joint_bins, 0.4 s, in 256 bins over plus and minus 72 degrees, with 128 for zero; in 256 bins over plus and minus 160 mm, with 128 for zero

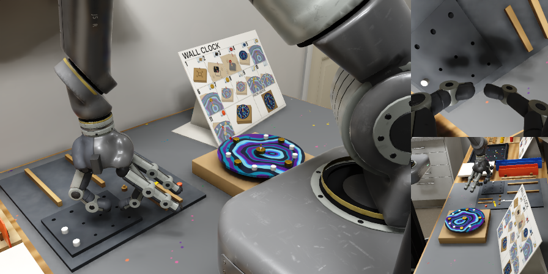R joints -42 40 -27 117 18 38 112, 499 140 61, -4 -6 -100, -57 -82 7, 12, tips 0 -19 158, 30 124 157, 0 17 160, -30 124 158. Torso joints 796. Base. Camera -107 379 529, 71 -55 -44, -62 -79 -1

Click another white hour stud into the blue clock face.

116 134 128 120 130 133 141 21 128 128 128 128 128 128 128 128 128 128 128 128 128 128 128 128
